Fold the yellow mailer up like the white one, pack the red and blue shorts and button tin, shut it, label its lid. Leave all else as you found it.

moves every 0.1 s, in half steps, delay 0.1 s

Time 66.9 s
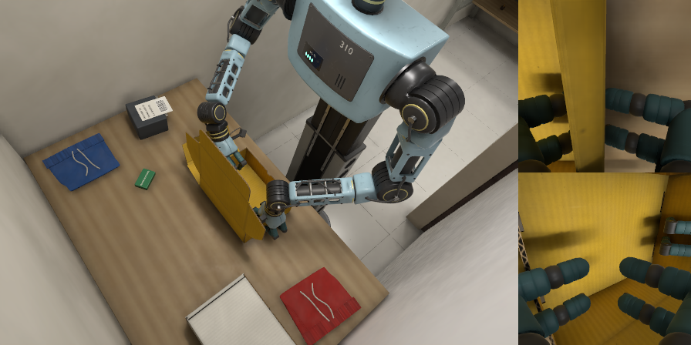C559 R513761401536580453550441437022t519481609i519519609m481519609r481480609e515687494 L544777362502600498562497421004t519505604i519485606m481485606r481505604e614696365

Rr500497503 L499512498489500491500t500498500i500507495m500507495r500495498
Rt500499501 L499514498490500493500
L498516499492500494500i500506495m500506495
L498522499493500496500r500495498
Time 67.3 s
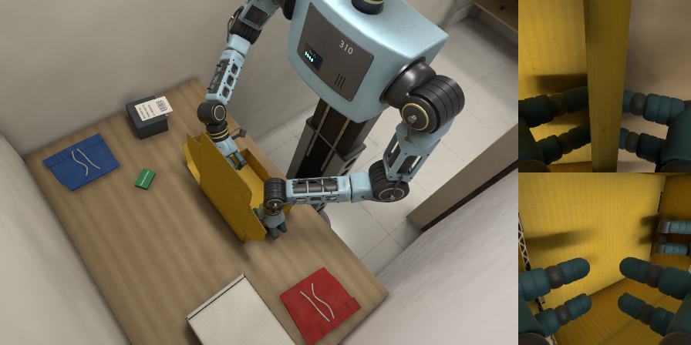C559 R513761402536580453550440437022t519481609i519519609m481519609r481481609e515687494 L544778362506600492561490422004t519505605i519485605m481485606r481505605e612696366

Rt500498501 L498524501494500495500i500505496m500505496r500496498
Lt500498499r500495497
Li500505498
Lm500505498
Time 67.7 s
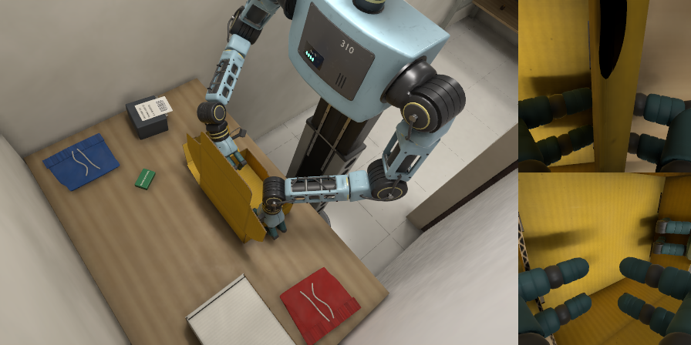C559 R513760402536580453550440437023t519480609i519519609m481519609r481480609e515687494 L544778362507599491562489422004t519506605i519486604m481485604r481505604e611696366

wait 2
Rr500496502 Lt500499501i500501501m500502500r500498500
L500522500496500495500t500501502i500499502m500499502r500500502
Li500498502m500498502r500501502
Lt500502502i500497503m500497503r500502503
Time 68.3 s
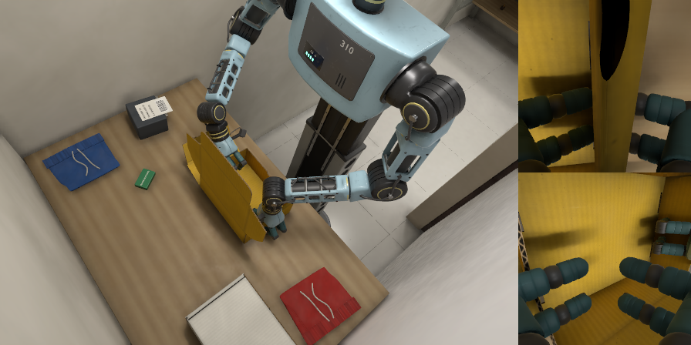C559 R513760402537580453550440437023t519480609i519519609m481519609r481480609e515688494 L544779362507599490562488422006t519507606i519485605m481484605r481507605e611696366

Li500496502m500496502
L499518498i500496502r500502502
L499518498497500497500t500499501i500499501m500499501r500500501
Li500500501
